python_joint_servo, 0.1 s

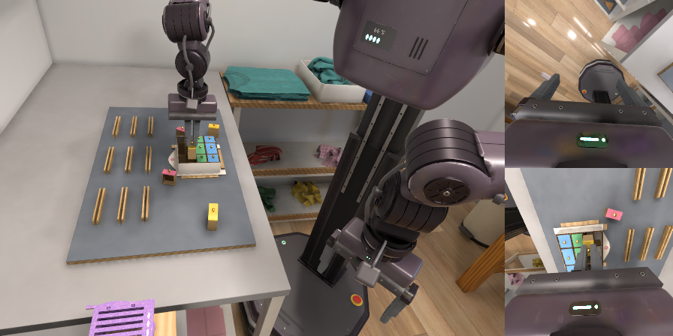R joints 91 77 -115 120 -68 -12 -104, 349 -326 111, 0 0 -100, 82 -57 0, 6. L joints 82 46 -103 111 -75 -11 153, 407 177 111, 0 0 -100, 0 -100 0, 110. Torso joints 806. Base. Camera 771 192 564, -63 -47 -62, -67 73 14
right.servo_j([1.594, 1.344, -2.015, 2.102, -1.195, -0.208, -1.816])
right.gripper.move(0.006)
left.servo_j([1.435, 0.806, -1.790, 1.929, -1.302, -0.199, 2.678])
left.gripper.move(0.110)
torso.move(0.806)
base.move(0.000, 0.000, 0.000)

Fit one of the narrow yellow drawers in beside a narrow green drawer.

right.servo_j([1.585, 1.338, -2.019, 2.096, -1.183, -0.213, -1.818])
right.gripper.move(0.000)
